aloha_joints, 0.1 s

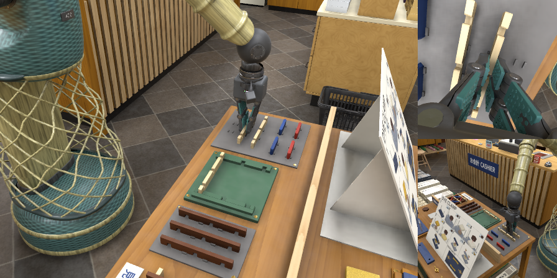R joints 120 6 22 81 -31 -45 120, 868 -108 27, 1 1 -100, -100 2 -1, 7. Torso joints 598. Camera 1062 -937 575, -28 76 -58, 93 36 2
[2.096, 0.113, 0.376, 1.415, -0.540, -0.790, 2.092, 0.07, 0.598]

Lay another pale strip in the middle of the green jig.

[2.120, 0.121, 0.382, 1.420, -0.537, -0.811, 2.088, 0.00, 0.599]
